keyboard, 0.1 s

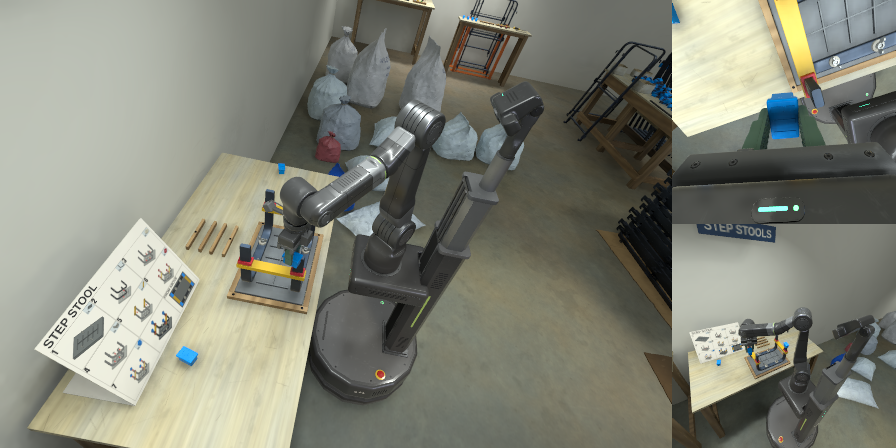R -4 757 647, 0 100 -1, 39 1 92, 33. Base. Camera 1047, 11 68 72, 99 -16 0

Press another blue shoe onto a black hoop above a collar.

> d2 r8 w15 q4 x33
